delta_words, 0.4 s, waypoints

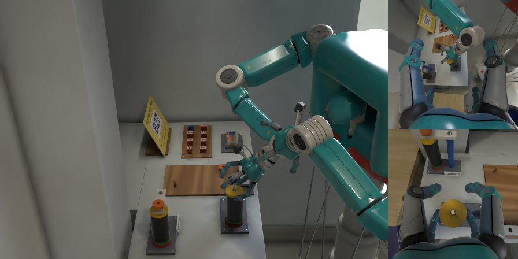R 75 943 1225, -76 65 -1, 45 54 71, 66, tips 0 -38 123, 37 0 123, 0 42 123, -43 0 123. L 197 715 1090, -21 63 75, 84 -27 46, 126, tips 0 73 123, 73 0 123, 0 -73 123, -73 0 123. Base. Camera 1091, -2 51 86, 100 4 0

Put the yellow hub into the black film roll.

R down 2 away 2 tipaway 0 close 19t500485500i515500500m500473492r528500492 L right 0 B500500500
